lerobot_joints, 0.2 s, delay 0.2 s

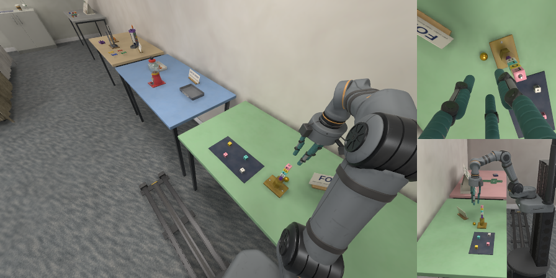R joints -31 14 17 91 -23 83 -110, 538 187 204, 3 3 -100, -98 -22 -3, 39. Torso joints 658. Base. Camera -1 221 731, 51 45 -74, 66 -75 0
{"j1.pos": -30.6, "j2.pos": 14.0, "j3.pos": 16.9, "j4.pos": 91.5, "j5.pos": -22.7, "j6.pos": 82.7, "j7.pos": -110.3, "grip.pos": 30, "t1.pos": 657.9, "forward.pos": 0.0, "left.pos": 0.0, "turn_left.pos": 0.0}

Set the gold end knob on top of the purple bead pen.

{"j1.pos": -30.0, "j2.pos": 13.9, "j3.pos": 19.6, "j4.pos": 95.4, "j5.pos": -19.6, "j6.pos": 74.8, "j7.pos": -124.2, "grip.pos": 30, "t1.pos": 657.9, "forward.pos": 0.0, "left.pos": 0.0, "turn_left.pos": 0.0}
